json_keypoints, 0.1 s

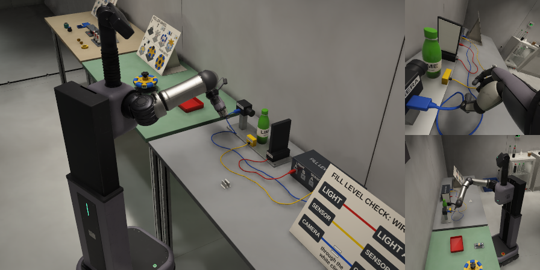R 536 -229 135, 36 -32 -88, -65 -76 1, 13, tips 14 22 90, 14 59 92, 5 37 63, -9 34 56. Base. Camera -929 -1279 1176, 65 54 -54, 64 -77 1
{"arm": {"points": [492.6, -190.9, 240.0, 546.3, -216.2, 134.4, 524.8, -241.4, 134.7], "thumb": [13.9, 22.2, 90.4], "index": [14.0, 59.0, 91.6], "middle": [5.1, 36.9, 62.7], "ring": [-8.6, 34.0, 55.6]}, "base": [0.0, 0.0, 0.000]}

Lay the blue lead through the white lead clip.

{"arm": {"points": [488.5, -211.9, 232.2, 524.7, -232.9, 118.5, 498.6, -253.0, 118.7], "thumb": [13.9, 21.6, 90.3], "index": [13.9, 56.0, 91.7], "middle": [5.2, 36.9, 61.7], "ring": [-8.6, 34.0, 55.7]}, "base": [-0.1, 0.0, 0.000]}
